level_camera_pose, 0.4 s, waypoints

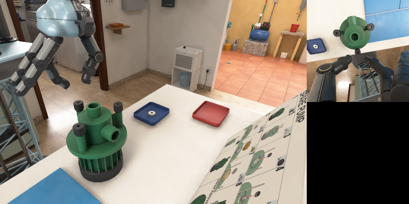R -190 196 442, -3 100 -3, -75 -4 -66, 30, tips 0 -28 176, 30 121 160, 0 26 178, -30 121 160. Base. Camera 467, 2 51 86, 100 -3 0
R453549361497600497425496434030t500500500i500500500m500500500r500500500 B500500500

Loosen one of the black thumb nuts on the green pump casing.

R451556362495600499403495478030i500504497r500504497
